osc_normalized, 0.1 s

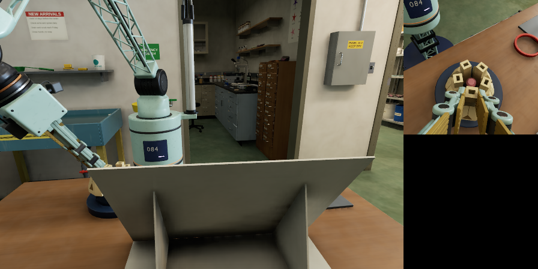R 666 -125 152, -39 39 -83, 71 71 1, 19. Camera 1265 103 399, -95 12 -29, 14 99 -2

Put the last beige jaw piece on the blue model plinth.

[-0.020, 0.022, -0.029, 0.000, 0.000, 0.000, 0.90]
